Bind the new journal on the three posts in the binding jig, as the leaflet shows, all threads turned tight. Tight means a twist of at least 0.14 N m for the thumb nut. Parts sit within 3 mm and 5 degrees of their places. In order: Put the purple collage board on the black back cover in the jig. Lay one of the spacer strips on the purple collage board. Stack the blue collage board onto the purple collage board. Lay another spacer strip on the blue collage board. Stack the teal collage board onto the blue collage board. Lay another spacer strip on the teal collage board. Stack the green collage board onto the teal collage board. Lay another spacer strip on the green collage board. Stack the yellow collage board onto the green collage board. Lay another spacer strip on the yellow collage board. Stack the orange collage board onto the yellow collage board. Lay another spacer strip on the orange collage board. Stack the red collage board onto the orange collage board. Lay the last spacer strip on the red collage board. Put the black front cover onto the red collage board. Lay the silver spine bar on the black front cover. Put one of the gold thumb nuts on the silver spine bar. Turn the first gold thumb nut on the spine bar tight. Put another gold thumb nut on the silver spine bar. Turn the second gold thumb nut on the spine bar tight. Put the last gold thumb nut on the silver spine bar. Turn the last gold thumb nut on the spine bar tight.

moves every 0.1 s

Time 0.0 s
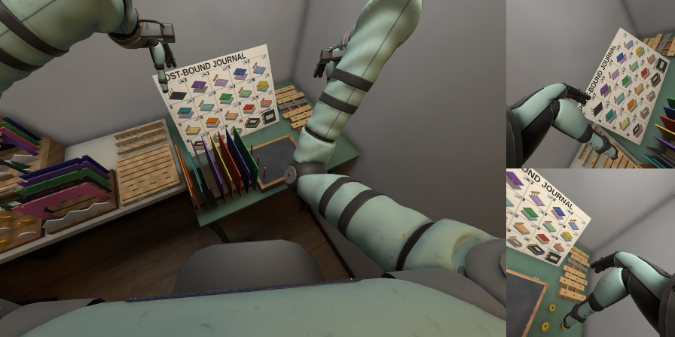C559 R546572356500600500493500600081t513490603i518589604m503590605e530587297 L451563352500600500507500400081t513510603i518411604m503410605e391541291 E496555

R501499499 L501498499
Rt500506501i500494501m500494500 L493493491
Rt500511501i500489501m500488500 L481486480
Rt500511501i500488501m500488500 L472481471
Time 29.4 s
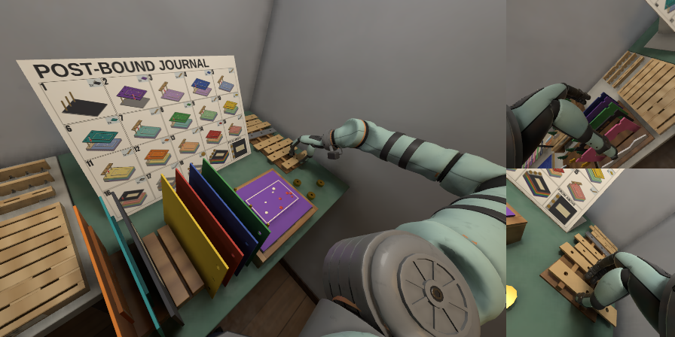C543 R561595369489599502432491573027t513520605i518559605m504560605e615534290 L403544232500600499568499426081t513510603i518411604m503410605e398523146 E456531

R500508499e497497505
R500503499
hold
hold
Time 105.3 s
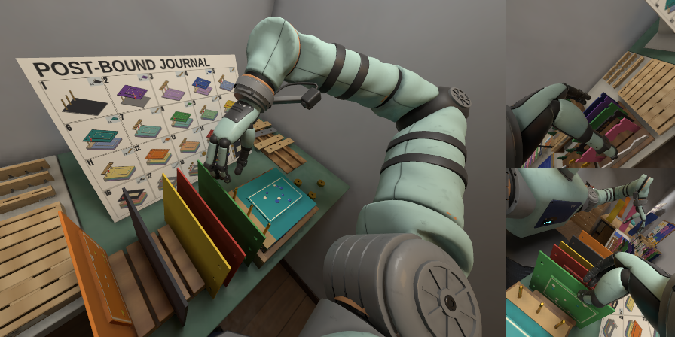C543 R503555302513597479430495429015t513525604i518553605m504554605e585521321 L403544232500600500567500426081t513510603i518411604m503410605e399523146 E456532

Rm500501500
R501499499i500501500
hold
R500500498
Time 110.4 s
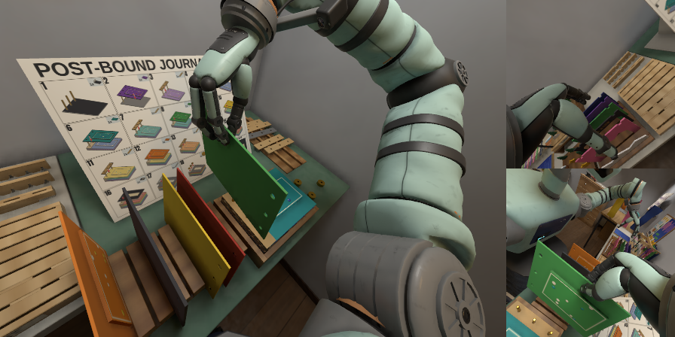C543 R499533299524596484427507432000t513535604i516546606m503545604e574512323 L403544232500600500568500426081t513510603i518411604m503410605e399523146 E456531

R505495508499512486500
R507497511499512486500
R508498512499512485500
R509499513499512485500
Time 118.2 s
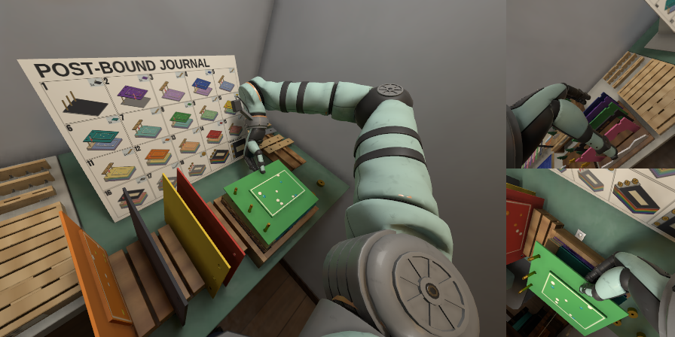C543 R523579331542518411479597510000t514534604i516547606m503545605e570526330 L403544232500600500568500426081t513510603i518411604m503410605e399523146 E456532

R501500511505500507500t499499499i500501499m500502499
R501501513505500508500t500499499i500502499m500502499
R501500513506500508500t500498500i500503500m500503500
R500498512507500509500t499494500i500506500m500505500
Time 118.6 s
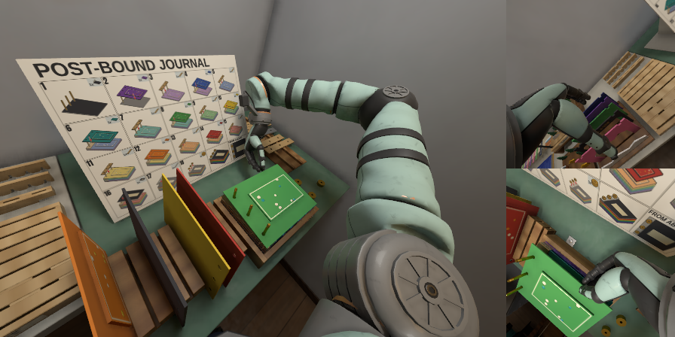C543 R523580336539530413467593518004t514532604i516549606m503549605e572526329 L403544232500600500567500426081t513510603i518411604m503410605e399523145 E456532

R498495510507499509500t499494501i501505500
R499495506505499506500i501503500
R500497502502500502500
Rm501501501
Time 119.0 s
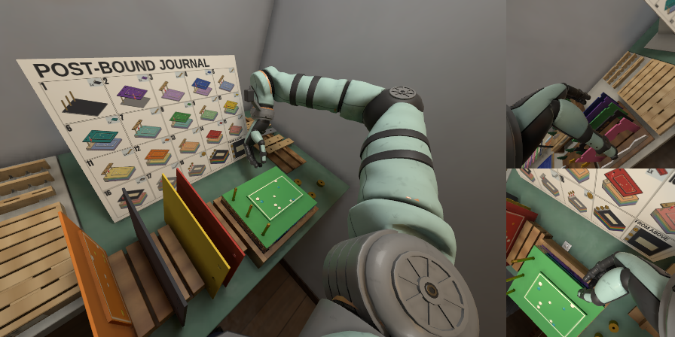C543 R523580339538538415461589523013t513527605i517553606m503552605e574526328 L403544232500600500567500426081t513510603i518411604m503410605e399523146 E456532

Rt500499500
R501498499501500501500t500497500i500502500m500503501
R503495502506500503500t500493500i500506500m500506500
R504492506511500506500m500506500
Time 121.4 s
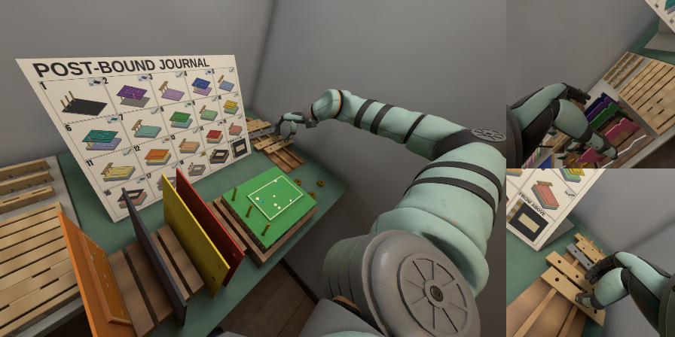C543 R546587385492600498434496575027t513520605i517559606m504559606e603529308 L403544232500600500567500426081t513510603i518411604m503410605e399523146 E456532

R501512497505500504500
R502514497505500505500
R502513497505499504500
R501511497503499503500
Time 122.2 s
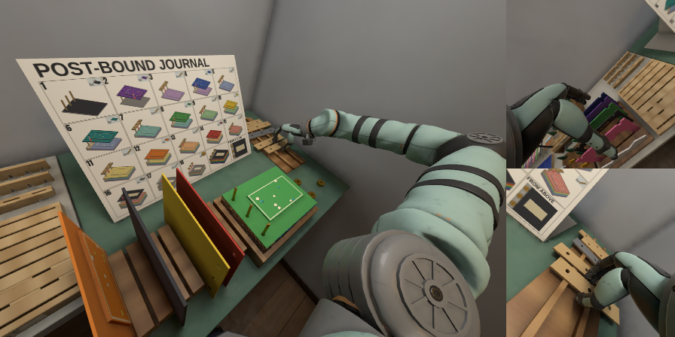C543 R547596385486599506434486574027t513520605i517559606m504559605e604530307 L403544232500600500567500426081t513510603i518411604m503410605e399523146 E456532

R503500496
R503500496
R503498496
R502496496
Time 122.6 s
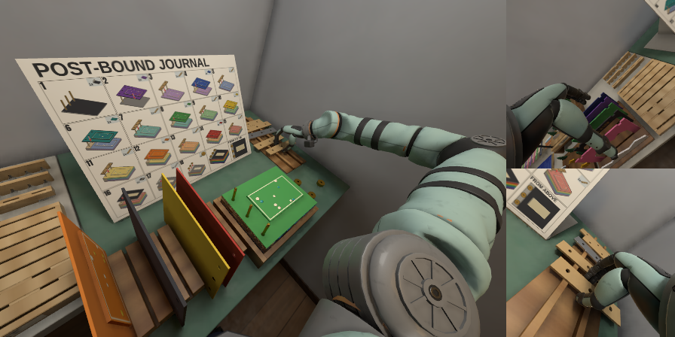C543 R548596383486599506434486574027t513520605i517559606m504560606e605530305 L403544232500600500567500426081t513510603i518411604m503410605e399523146 E456532

R501493498
R500491500498500498500
R499489500496499496500
R498488500495499496500
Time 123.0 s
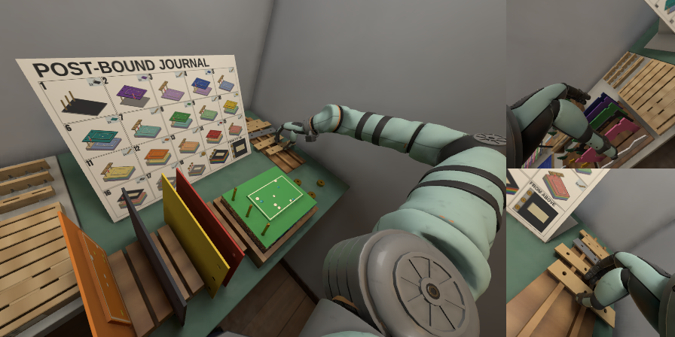C543 R548593383489599501433492574027t513520605i517559606m504559606e605530306 L403544232500600500567500426081t513510603i518411604m503410605e399523146 E456532

R499489500495500496500
R500492500
hold
R500498499
hold
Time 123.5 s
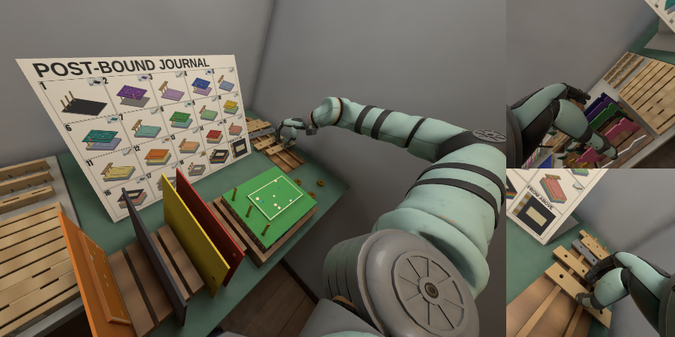C543 R548591384492600498433496575027t513520605i517559606m504559606e604529307 L403544232500600500567500426081t513510603i518411604m503410605e399523146 E456532

R500500499
R501506498500501499500
R501512498500502499500
R500512498
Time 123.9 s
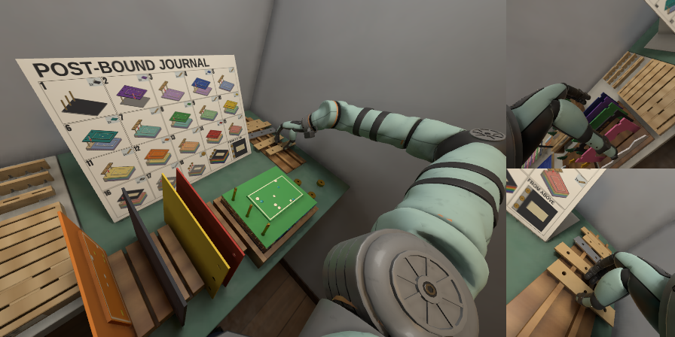C543 R548594383493600498435497576027t513520605i517559606m504559606e603529308 L403544232500600500567500426081t513510603i518411604m503410605e399523146 E456532

R500508499
R501503499
hold
hold
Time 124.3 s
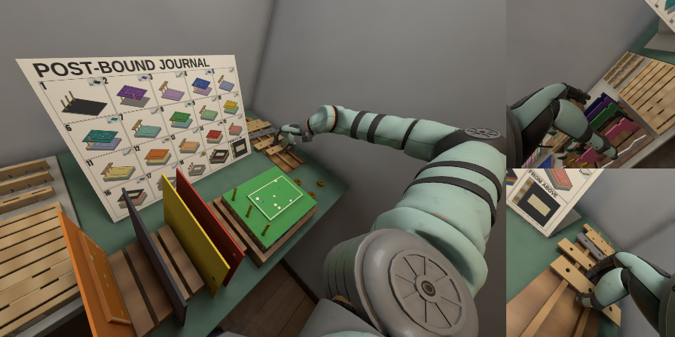C543 R548597383493600498435497576027t513520605i517559606m504559605e603529308 L403544232500600500567500426081t513510603i518411604m503410605e399523146 E456532

R500499499
Rt500504500i500496500m500497500
Rt500506500i500494500m500495500
Rt500501500i500496500m500494500
Rt500505499i500496499m500498499
Rt501513496i500492497m500497498
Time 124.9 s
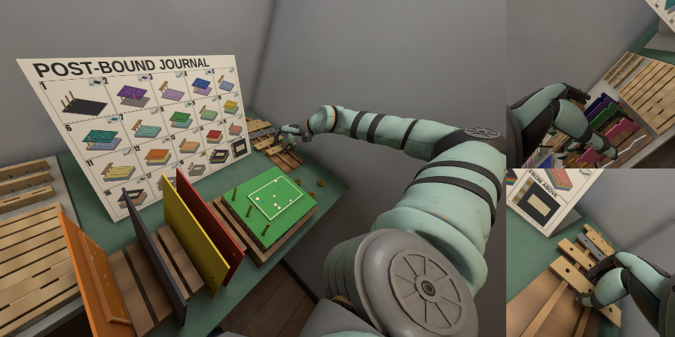C543 R548597383493600498435497576025t513519605i517557606m504557606e603529308 L403544232500600500567500426081t513510603i518411604m503410605e399523146 E456532

Rt502521493i500489496m500496497
Rt502521493i500488496m500495498
Rt502520494i499487496m500494498
Rm500493498
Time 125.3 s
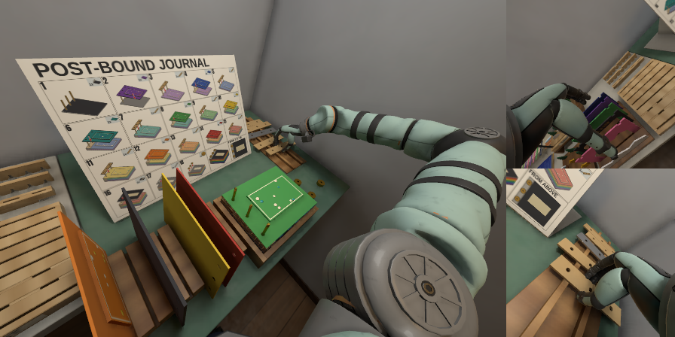C543 R548597383493600498435497576023t513522604i518557605m504558605e603529308 L403544232500600500567500426081t513510603i518411604m503410605e399523146 E456532

hold
hold
Rt503519494i500489497
hold
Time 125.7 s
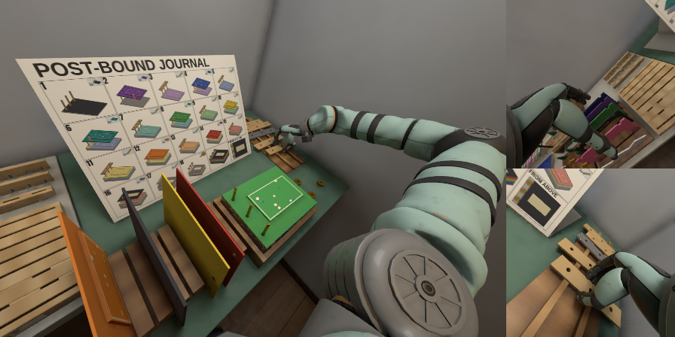C543 R548597383493600498435497576023t513522604i517557605m504557605e603529308 L403544232500600500567500426081t513510603i518411604m503410605e399523146 E456532

hold
Rt501519494m500494498
hold
Rt500519494i500491498
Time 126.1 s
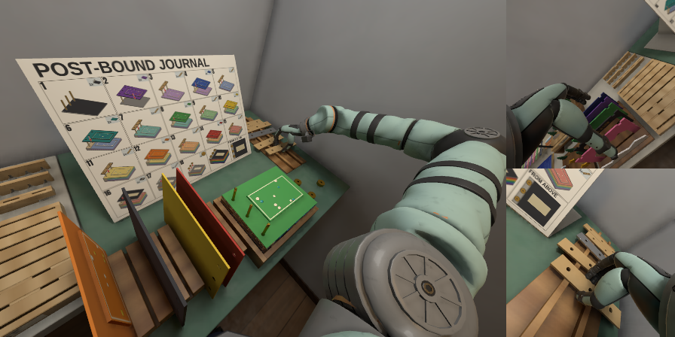C543 R548597383493600498435497576023t514522604i517557605m504557605e603529308 L403544232500600500567500426081t513510603i518411604m503410605e399523146 E456532

hold
hold
hold
R500490498500499500500
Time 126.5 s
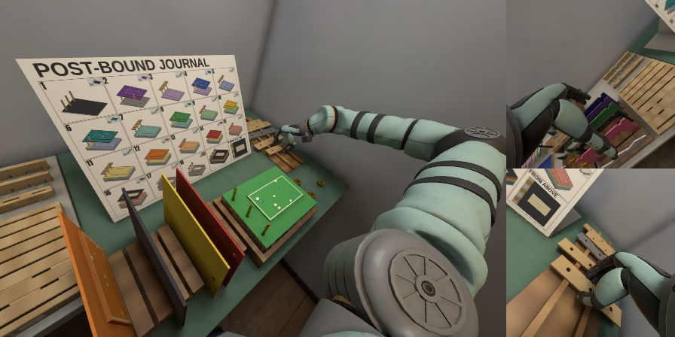C543 R548597383493600498435497576023t513522604i518558606m504558605e603529308 L403544232500600500567500426081t513510603i518411604m503410605e399523146 E456532

R500483496500496501500
R498482491500490501500
R496483485500485501500
R495482478500483501500
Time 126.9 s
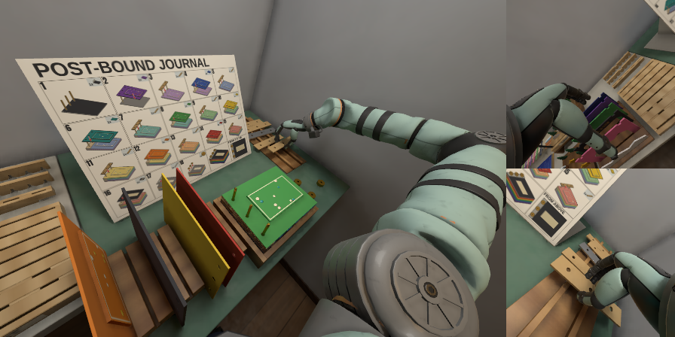C543 R547590380492600497425496566023t513522604i518558606m503558605e605529306 L403544232500600500567500426081t513510603i518411604m503410605e399523146 E456532

R494481474500482501500
R492481470500481501500
R490481467500481501500
R489482465499482501500
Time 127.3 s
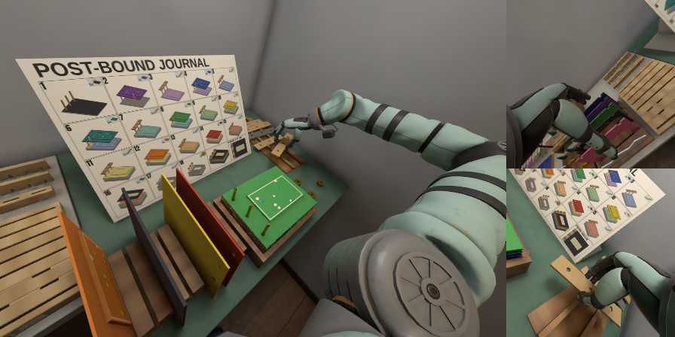C543 R543583367492600496410495543023t513522604i518558606m503558605e608530301 L403544232500600500567500426081t513510603i518411604m503410605e399523146 E456532

R489482463499482501500
R488483462499482501500e506504492
R487484460499482501500e505505494
R486484459499482501500
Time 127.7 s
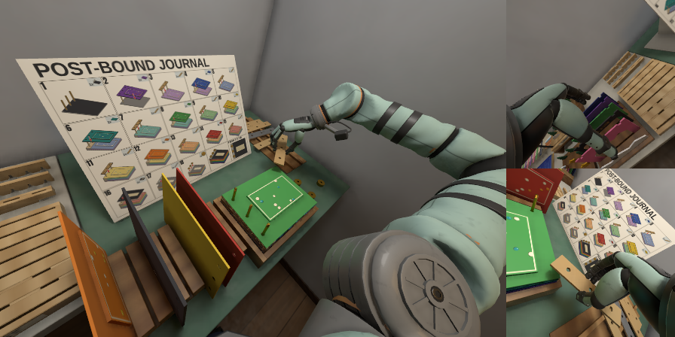C543 R538576351492599493402494517023t513522604i518558606m503558605e611531296 L403544232500600500568500426081t513510603i518411604m503410605e399523146 E456532

R486485459499482501500
R485487458499481501500
R484488457499481501500
R484489457499482501500e499503503
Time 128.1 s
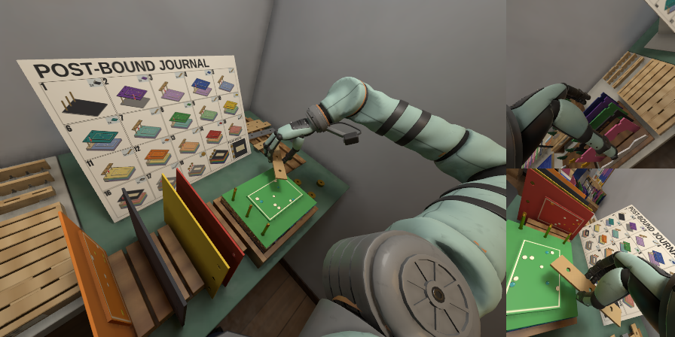C543 R531571333494599492401493490023t513522604i518558606m503558605e612531295 L403544232500600500568500426081t513510603i518411604m503410605e399523146 E456532

R483490457499482501500e498504506
R483492457499482501500
R483493457499482501500
R484494459499482501500
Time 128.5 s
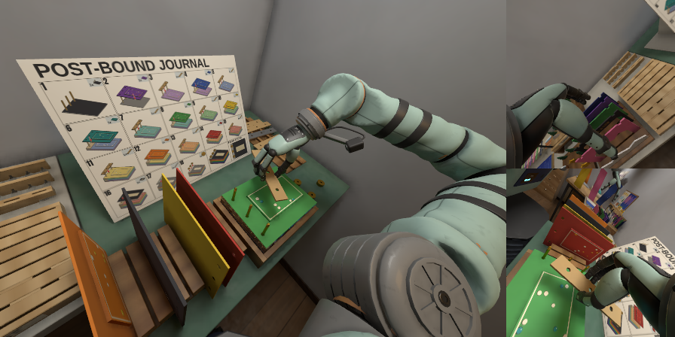C543 R524567315495599490407492464023t513522604i518558606m503558605e611531297 L403544232500600500568500426081t513510603i518411604m503410605e399523146 E456532

R484496461499482502500
R485498466499482502500
R488499472499483501500
R492499481499487501500
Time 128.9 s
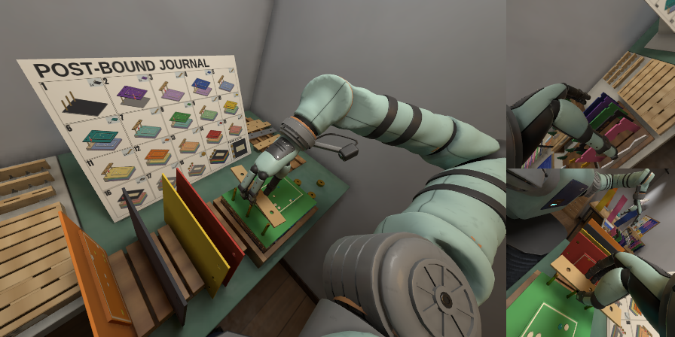C543 R518567300497599488420490440023t513522604i518558606m503558605e606529304 L403544232500600500568500426081t513510603i518411604m503410605e399523146 E456532

R495499489500491501500
R498499494500495500500
hold
R501499499
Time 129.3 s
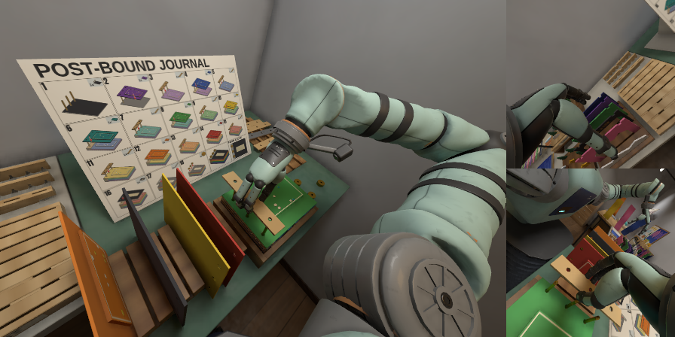C543 R516567297497599488426490434023t513522604i518558606m503558605e604528306 L403544232500600500568500426081t513510603i518411604m503410605e399523146 E456532

R501499500500500501500
hold
hold
hold
R502501500
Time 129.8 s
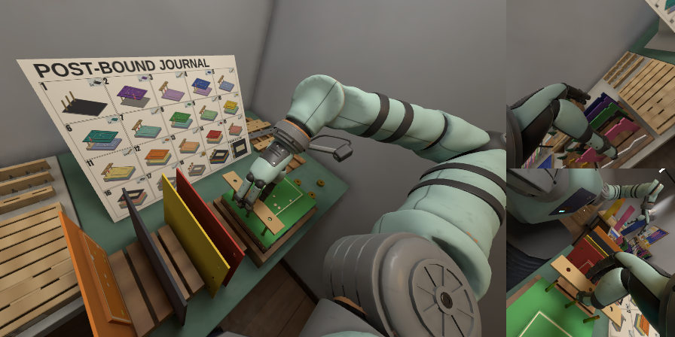C543 R516567298497599488426489434023t513522604i518558606m503558605e604528306 L403544232500600500568500426081t513510603i518411604m503410605e399523146 E456532

R503503501499499500500
R503503501499499501500
R503503502
R503503502499500501500
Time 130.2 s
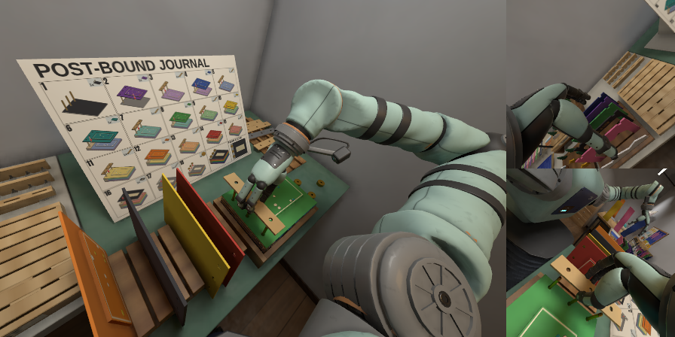C543 R517569298496599487427488433023t513522604i518558606m503558605e605528305 L403544232500600500567500426081t513510603i518411604m503410605e399523146 E456532

R503503501
R502503500500499500500
R501504500
R500504499e497503504
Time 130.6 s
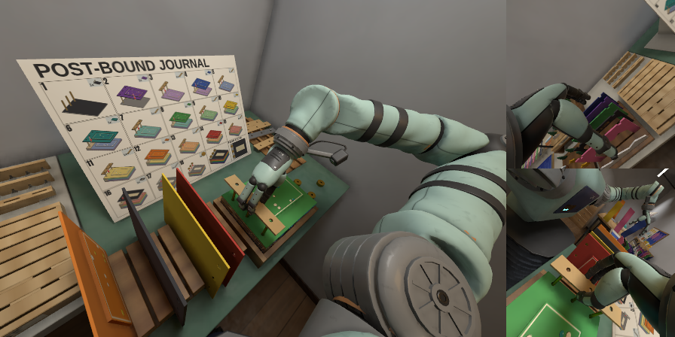C543 R518571299495599486427487432023t513522604i518558606m503558605e605528305 L403544232500600500568500426081t513510603i518411604m503410605e399523146 E456532

R500503499
R501502499
R501502499
R500502499
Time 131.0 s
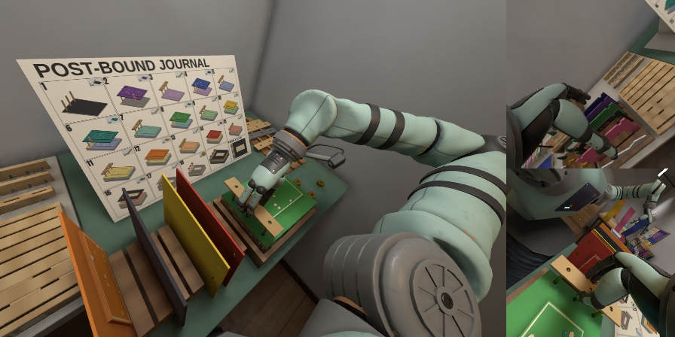C543 R518573299495599486427487433023t513522604i518558606m503558605e605529305 L403544232500600500567500426081t513510603i518411604m503410605e399523146 E456532

R500502499
R501502499
R501502499
R501502499
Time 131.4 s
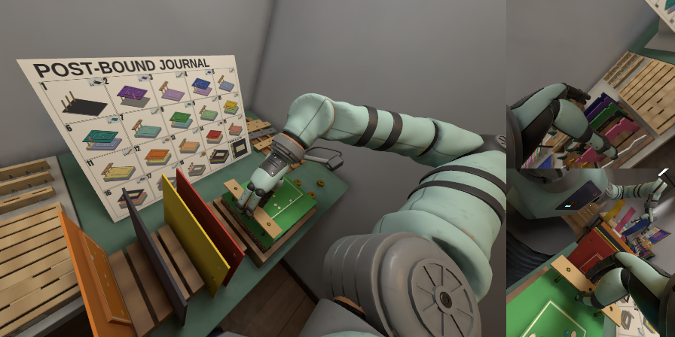C543 R518574299495599486427487432023t513522604i518558606m503558605e605529305 L403544232500600500568500426081t513510603i518411604m503410605e399523146 E456532

R501502500
R500502500
R500502499
R501502499
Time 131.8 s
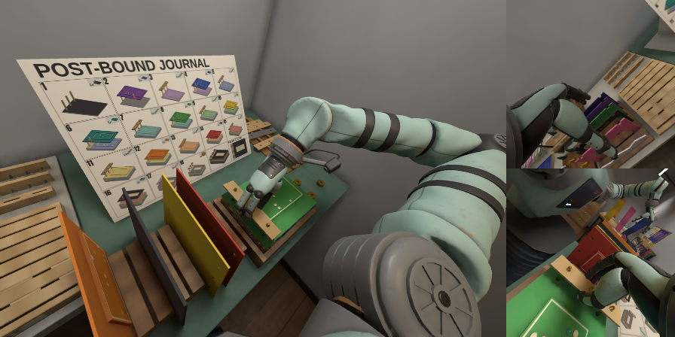C543 R518576299495599486427487432023t513522604i518558606m503558605e605529306 L403544232500600500568500426081t513510603i518411604m503410605e399523146 E456532

R501502499
R500503499
R500504499
R501504499
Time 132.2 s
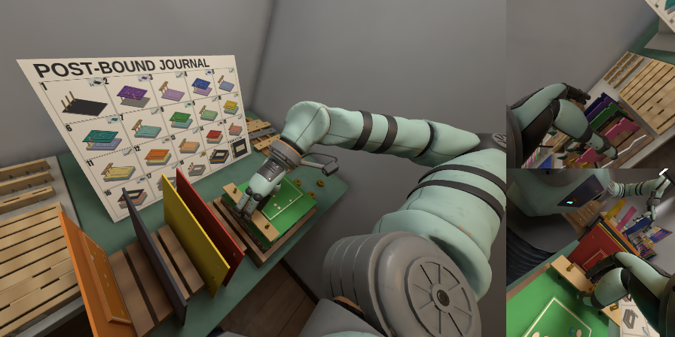C543 R518578299495599486427487433023t513522604i518558606m503558605e605529306 L403544232500600500568500426081t513510603i518411604m503410605e399523146 E456532

R501504499
R501504499
R501504499
R500504499
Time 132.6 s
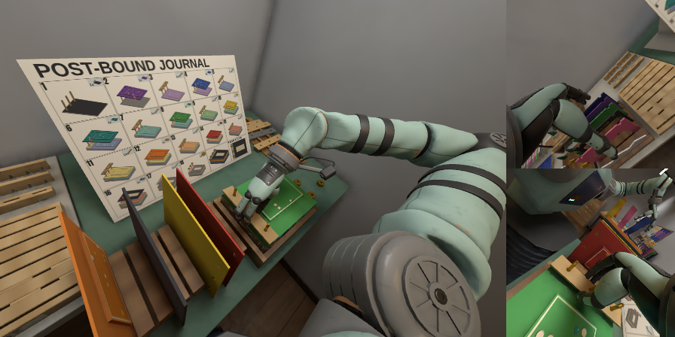C543 R518580299495599486427487433023t513522604i518558606m503558605e605529306 L403544232500600500568500426081t513510603i518411604m503410605e399523146 E456532

R500503499
R501501500
hold
hold
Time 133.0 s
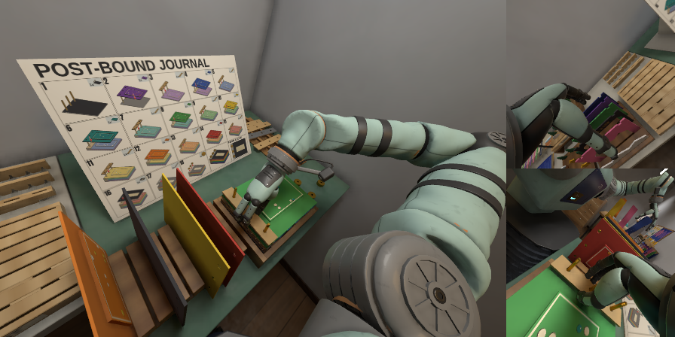C543 R518582299495599486427487432023t513522604i518558606m503558605e604529306 L403544232500600500568500426081t513510603i518411604m503410605e399523146 E456532

hold
Rt502510498i500495499m500496499
Rt500501500i500499500m500499500
Rt500499500i500501500m500501500
Rt500499500i500502500m500502500
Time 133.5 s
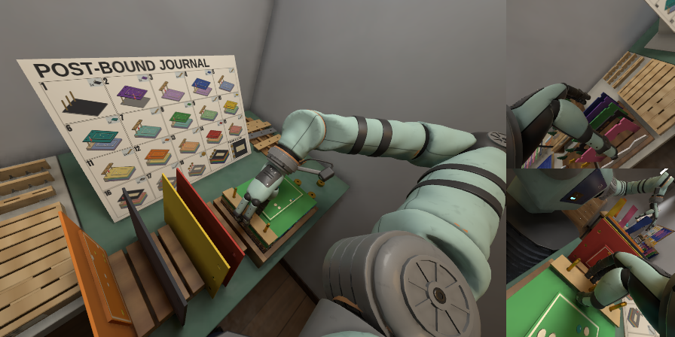C543 R518582299495599486427487432026t513521604i518559606m503559606e604529306 L403544232500600500568500426081t513510603i518411604m503410605e399523146 E456532

Rt500498500i500502500m500502500
Rt500497500i500503500m500503500
hold
Rm500501500
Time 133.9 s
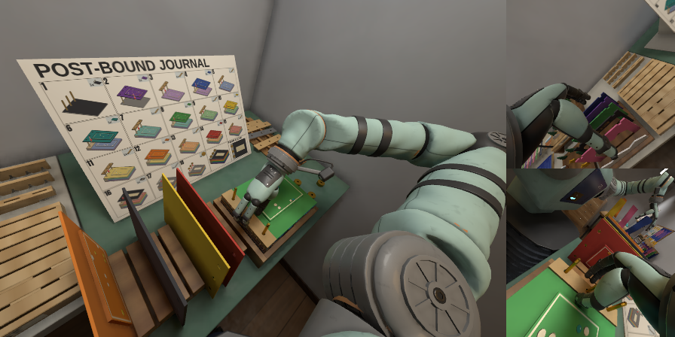C543 R518582299495599486427487432030t513519604i518562606m503562606e604529306 L403544232500600500568500426081t513510603i518411604m503410605e399523146 E456532

R500498499t499497500
R500496499
R501490499t500499500
R501482499i500499500
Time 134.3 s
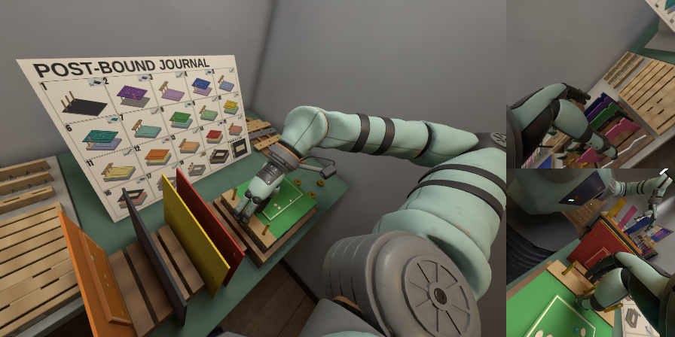C543 R518579299496599486427487433033t513517604i518562606m503562606e605529306 L403544232500600500567500426081t513510603i518411604m503410605e399523146 E456532

R501477499
R500475499
R500479499
hold
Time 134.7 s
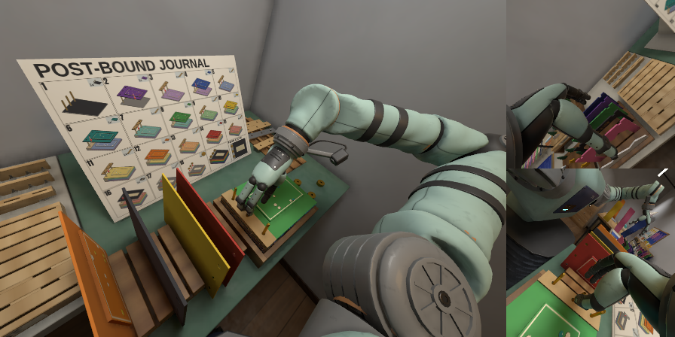C543 R518570299495599486427487433032t513517604i518562606m503562606e605529305 L403544232500600500568500426081t513510603i518411604m503410605e399523146 E456532

R501497499
hold
hold
R492481498499499497500t500505500i500493499m500494499
R481465496497498493500
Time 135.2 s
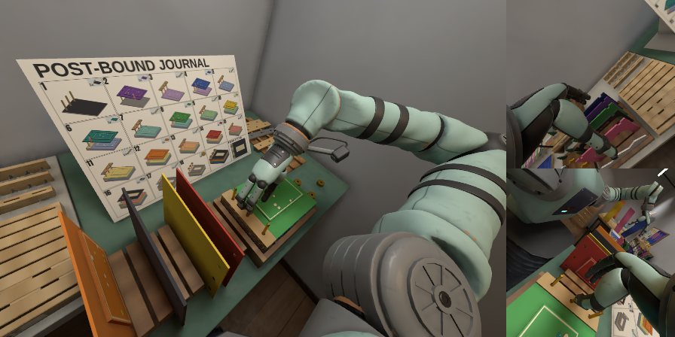C543 R516567299497599485427488432030t513518604i518560606m503561606e603528307 L403544232500600500568500426081t513510603i518411604m503410605e399523146 E456532

R468465491497498492500i500493499
R458472486497498492500t500504500i500495500m500495500
R453482483497498493500t500504500e443477531
R453492481497498495500m500497500
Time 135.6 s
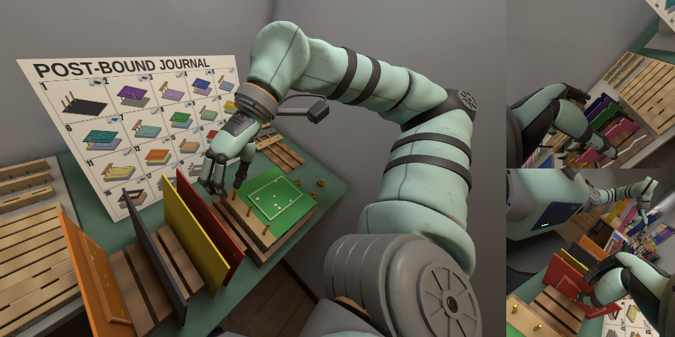C543 R500555294510598481429494430017t513523604i518553605m503554605e583519321 L403544232500600500568500426081t513510603i518411604m503410605e399523146 E456532

R460499482498499497500t499500500m501500500
R471504486t500505499i500496499m500498500
R485503492t500501500i500501500m500499500
Rt501505499i500497499
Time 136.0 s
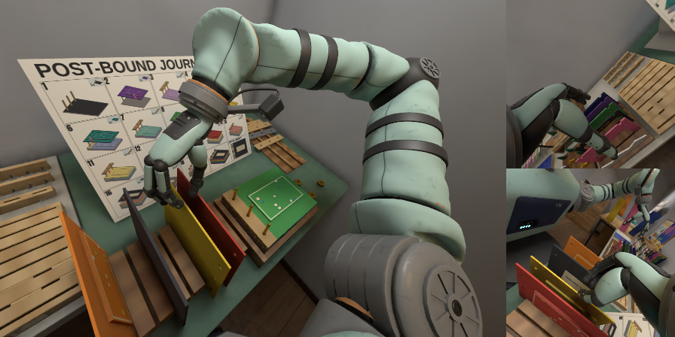C543 R487556288514597479430495429012t513527604i518550605m504552605e568515327 L403544232500600500568500426081t513510603i518411604m503410605e399523146 E456532

R500499499t501510497i499494498m500497499
R501499499500500500500t500500501i500501500m500500501
Rm500501500
hold
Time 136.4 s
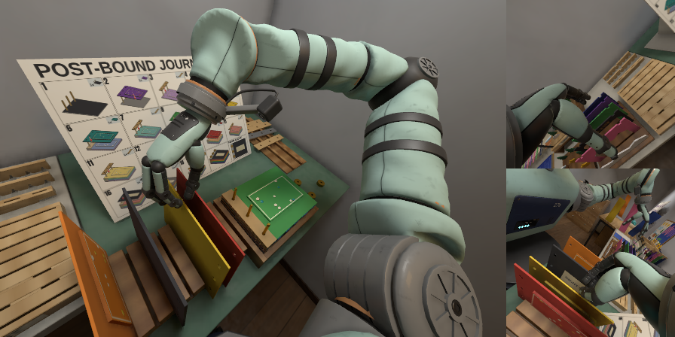C543 R487556288514597479429495429009t513529604i518550604m504552605e567515327 L403544232500600500568500426081t513510603i518411604m503410605e399523146 E456532

hold
Rt500499500
R501499500
hold
R501499500
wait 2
R504502501499500502500
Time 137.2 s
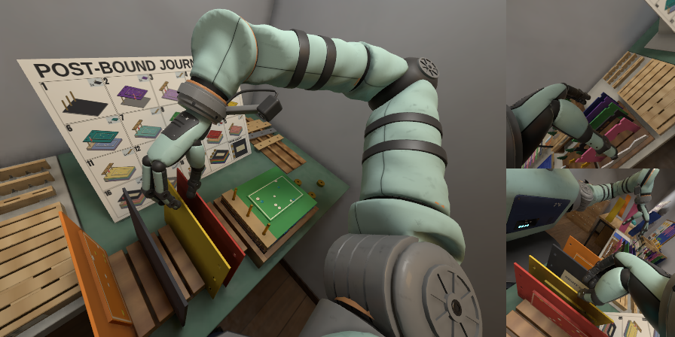C543 R487556288514597479429495429013t513527605i518552605m504553605e567515327 L403544232500600500568500426081t513510603i518411604m503410605e399523146 E456532

R506505502498500503500
R504506502498500502500
R501507500
R500510499
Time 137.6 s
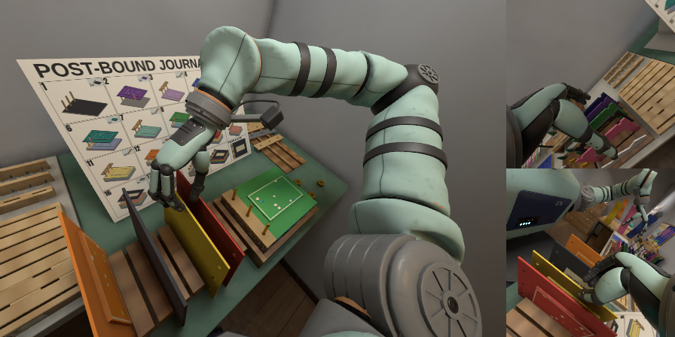C543 R488559289511597477430491429013t513527605i518552605m504553605e570517327 L403544232500600500568500426081t513510603i518411604m503410605e399523146 E456532

R500512499
R500511499
R501509498
R501505499
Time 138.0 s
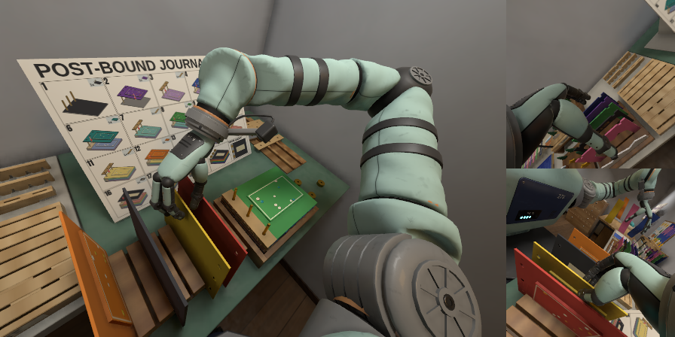C543 R488565289511597477430491429013t513527605i518552605m504553605e569518327 L403544232500600500567500426081t513510603i518411604m503410605e399523146 E456532

hold
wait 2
Rt500506500i500497501m500496501
hold
Rt500506500i500495500m500495500
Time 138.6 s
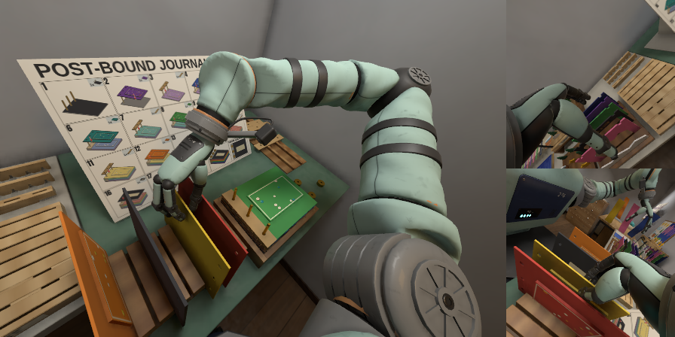C543 R488565289511597477430491429007t513530605i518550606m504550606e569519328 L403544232500600500568500426081t513510603i518411604m503410605e399523146 E456532

Rt500506500i500493500m500494500
Rt500505500i500493500m500494500
Rt500503500i500496500m500494500
Rt501510496i499493497m500498498
